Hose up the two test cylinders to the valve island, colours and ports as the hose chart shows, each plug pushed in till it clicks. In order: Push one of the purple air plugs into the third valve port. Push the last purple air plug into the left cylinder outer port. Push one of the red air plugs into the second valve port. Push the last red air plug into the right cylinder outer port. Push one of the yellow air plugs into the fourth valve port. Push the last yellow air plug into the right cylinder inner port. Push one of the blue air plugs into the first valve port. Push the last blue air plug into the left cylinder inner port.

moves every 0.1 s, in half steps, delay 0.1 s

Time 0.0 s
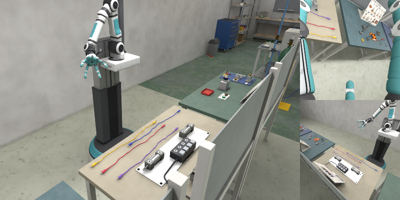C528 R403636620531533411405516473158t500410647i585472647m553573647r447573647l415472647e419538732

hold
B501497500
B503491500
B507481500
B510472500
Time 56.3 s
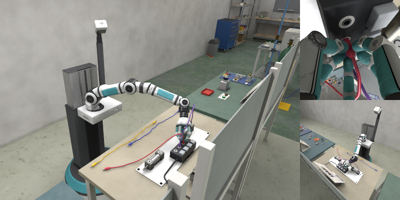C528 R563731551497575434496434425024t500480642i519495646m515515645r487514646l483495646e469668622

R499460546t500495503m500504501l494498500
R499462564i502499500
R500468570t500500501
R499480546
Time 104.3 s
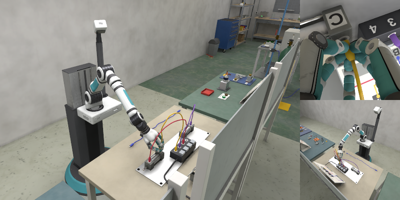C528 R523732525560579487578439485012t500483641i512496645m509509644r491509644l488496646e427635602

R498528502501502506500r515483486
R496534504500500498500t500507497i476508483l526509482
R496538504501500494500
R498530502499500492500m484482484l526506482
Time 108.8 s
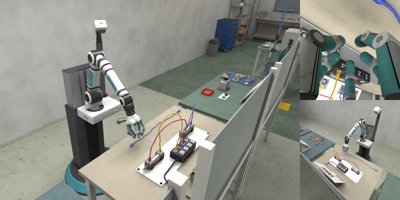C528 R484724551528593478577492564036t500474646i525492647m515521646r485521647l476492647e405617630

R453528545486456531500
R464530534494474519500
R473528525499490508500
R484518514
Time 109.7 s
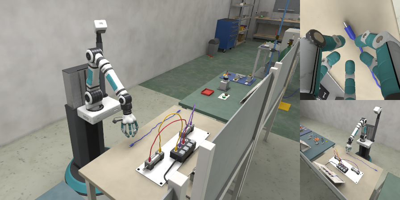C528 R472733562515595474551515585036t500474646i525492647m515521646r485521647l476492647e402615636

R510542479522510519500
R515556474527512523500
R515554476527510523500
R508544485516506514500
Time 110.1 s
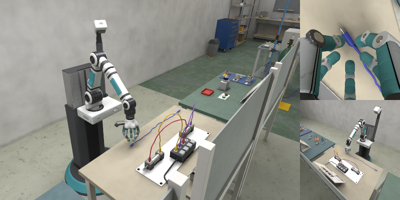C528 R474741559503599487554510584036t500474646i525492647m515521646r485521647l476492647e413620625

R500534496
R496520502500500500500
R498512502
R500508500
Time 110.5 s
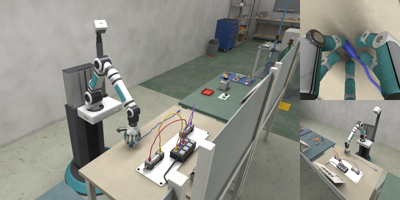C528 R475749557496600494555507583036t500474646i525492647m515521646r485521647l476492647e420624618

hold
R498504502
hold
hold
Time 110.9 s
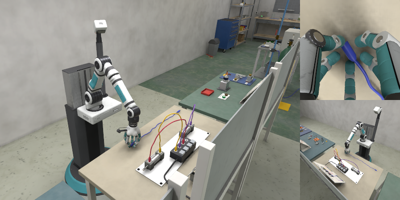C528 R475749557495600494555508583036t500474646i525492647m515521646r485521647l476492647e420624617

hold
Rt500500501
hold
hold
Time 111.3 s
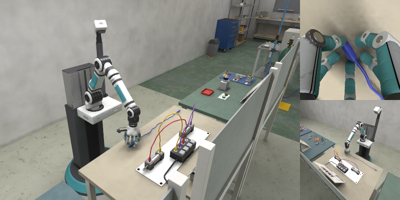C528 R475749557495600494555508583036t500474646i525492647m515521646r485521647l476492647e420624617

Ri499500500m500499500r501499500l502501500
R498504502500500500500i496501500m498496500r503496500l505502499
Ri495501500m497496500l506502500
R498504504500500500500i495501500m497496500r503496500l505502500
Ri495502500m497496500r503495500l505501500
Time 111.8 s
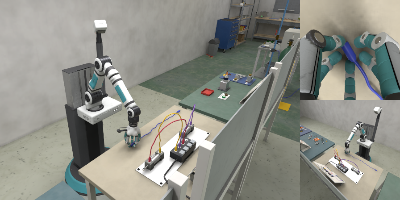C528 R475749557495600493555509583032t500474647i522493647m514518647r487519647l479493647e420624617

R498502504500500500500i495502500m497496500r503495500l506502500
Ri495502500m497496500r501499500l506502500
R496502502498500502500i494502500m497496500l506502500
R496500502496500504500i494502499m499500499l502501499
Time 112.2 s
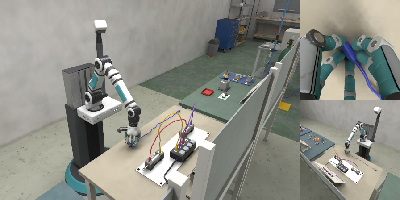C528 R475749557495600492555510583027t500473647i516495647m511514647r488516648l485495647e421624618

R498496504494500503500i494502500l501500499
R498490504494500503500t500502499i498501499m497497498r502497498l505501498
R498484502496500504500t500510496i489503493m491488493r508489493l515504492
R498480500498500502500t500516492i480506485m486480487r514481487l524507485
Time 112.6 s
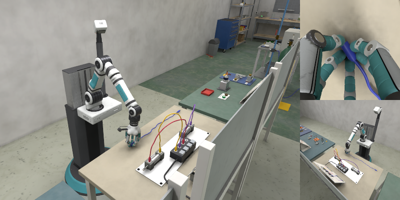C528 R475749557492599488555515582027t500473647i513496648m511515647r488516647l485496648e421624619

R498478500t500520489i474508480m483477481r517478482l529509479
R498474500t500513492m483479482
R500470500i475509481
R498468500t500514492r516481484
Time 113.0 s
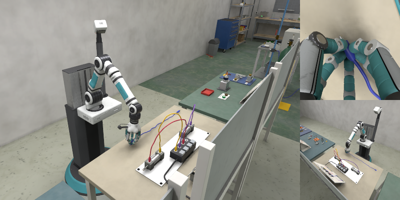C528 R475744557491599487555516582017t500480644i511496646m510510646r489512645l487495647e419623621

R498468500
R498478500
hold
R498498500
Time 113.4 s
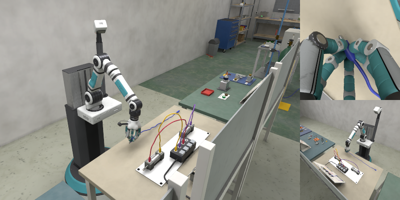C528 R475738557491599487555516582017t500480644i511496646m510510646r489511645l487495647e417621623

hold
R500496500
R516482500498502500500
R534468502494504497500
R548462504487512492500
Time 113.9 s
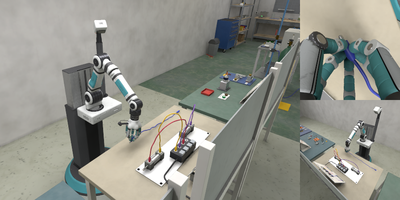C528 R476737557491599486555516582017t500480644i511496646m510510646r489511645l487495647e417621623

R556460504478522485500
R562462505472530481500
R566466504471536476500
R566474504473538473500
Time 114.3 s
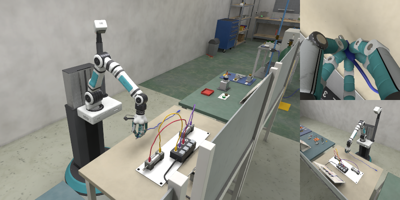C528 R489729558497596473568522570017t500480644i511496646m510510646r489511645l487495647e418620627

R562480503475540469500
R558486503478540467500
R556490502480538463500
R556494502484538462500
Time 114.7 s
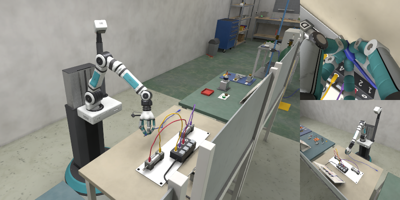C528 R503725558506589455589516543017t500480644i511496646m510510646r489511645l487495647e420621630

R554496504489536458500
R552498502491536457500
R550498502493534455500
R552500502495532453500
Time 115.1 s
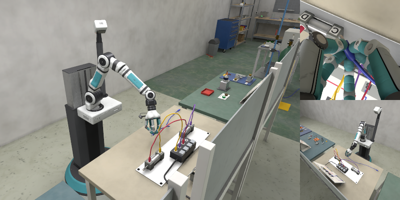C528 R515724558517581444598491517017t500480644i511496646m510510646r489511645l487495647e424622631

R552500502499530454500
R552500502504530452500
R554500502506528450500
R556498500508526451500
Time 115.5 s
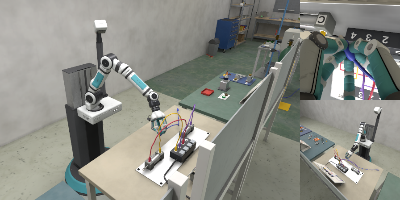C528 R528724558529573438591459495017t500480644i511496646m510510646r489511645l487495647e429624630

R556498500510524451500
R560498501514524449500
R564500501516522449500
R572500502518518450500
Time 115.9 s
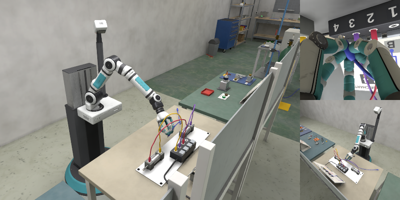C528 R541724559542565436568431475017t500480644i511496646m510510646r490511645l487495647e435628629

R580500501518516452500
R582498501512510465500
R580498501506504481500
R566496502
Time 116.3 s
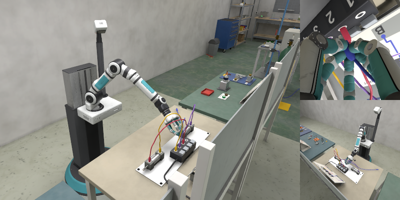C528 R559724559554557438540418460017t500480644i511496646m510510646r490511645l487495647e443634627

R548496500
R522496499
R504496500
hold
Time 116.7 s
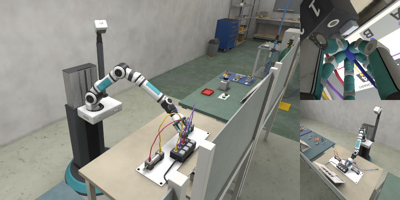C528 R570724559555556438538417459017t500480644i511496646m510510646r490511645l487495647e450640627

hold
hold
hold
R496498498
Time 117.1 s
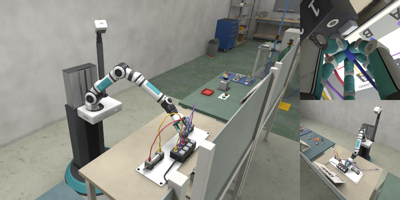C528 R570724560556556438537417459017t500480644i511496646m510510646r490511645l487495647e450640627

hold
hold
hold
R498512500
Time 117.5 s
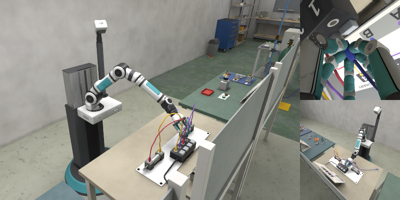C528 R570724559556556438537417459017t500480644i511496646m510510646r490511645l487495647e450640626

R498526500
R498528500
R498516502
R496508502
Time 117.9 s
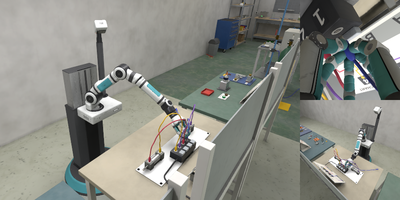C528 R570729559556556438537417459017t500480644i511496646m510510646r490511645l487495647e452641626

R496506500
R496506500
R498508500
R498512500
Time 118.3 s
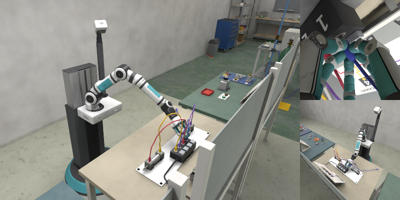C528 R570731560556556438537417459017t500480644i511496646m510510646r489511645l487495647e452642626

R498516500
hold
hold
hold
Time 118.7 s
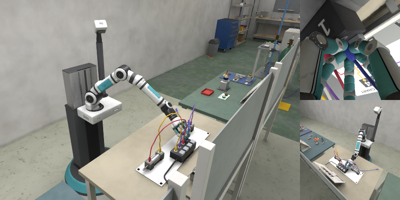C528 R570732560556555438537417459017t500480644i511496646m510510646r490512645l487496647e453643626

hold
R498508496509500507500
R499508494516500514500
R499508494518500516500
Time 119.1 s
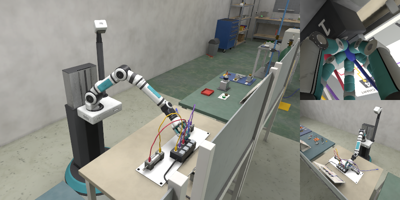C528 R570732559555558439539418457017t500481644i511496646m510510646r490512645l487496647e453643625

R498508496518500516500
R498508496520500518500
R501508494524500521500
R501508494526500523500
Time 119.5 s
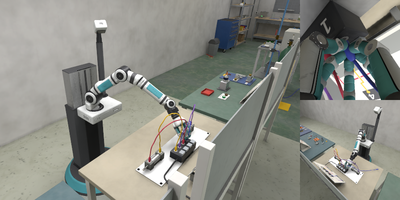C528 R570732559548570447547429448017t500481644i511496646m510510646r490511645l488496647e454645623

R500516496518500516500
R498526500
R496532502500500500500
R496538502496500498500t500507497
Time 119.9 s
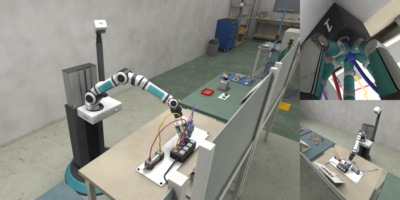C528 R571732559540580456553440440012t500486641i511496646m510510645r489511644l487496647e456648621

R494538501494500497500
R494538501493500495500
R496526500491500493500i475507482
R494524501491500491500m482479482
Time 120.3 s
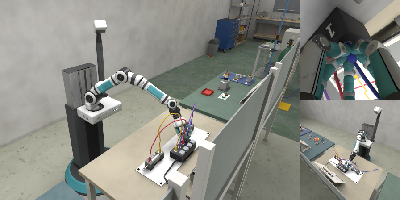C528 R570734560544576452551435444011t500489640i511498645m510510646r489511645l488499646e455647622

R496516500r517481484
R498506498
R498498496505500507500
R501492494507500509500
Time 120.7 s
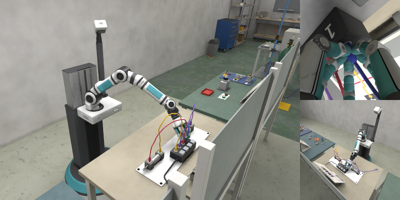C528 R570734560547572449548430446012t500489640i511498645m510511646r489511645l488499646e454645623

R500492496507500505500
hold
hold
Rt500507496r517482484l529508480
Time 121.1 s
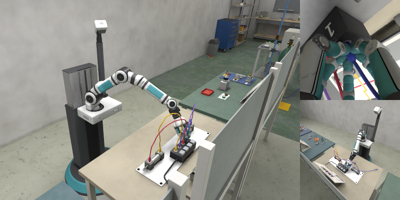C528 R570734559544576452551435443011t500487641i511497646m510509646r489509645l488497647e454646622

R498496498500500500500t500504498i480507486m485484486r514486488l523506484
Rt500496501i495502494m494497494r506497495l507501493
R498496498500500502500t500489505i510497500m503509500r498509501l492497499
R498494500502500502500t500487506i513496501m505512501r496512502l488496500
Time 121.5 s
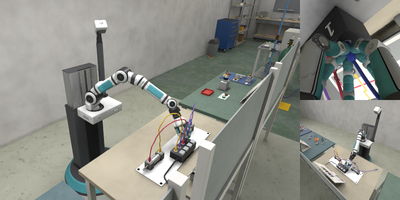C528 R570734559543576452551436443013t500486641i512496645m511509646r488510645l487496646e454646622

R496488504t500488505i514496502m505513502r495513503l486495501
R491480507i508497501m505511501r497507501l492497501
R486474513t500495501r499502500
R477464524t500499500m502505500
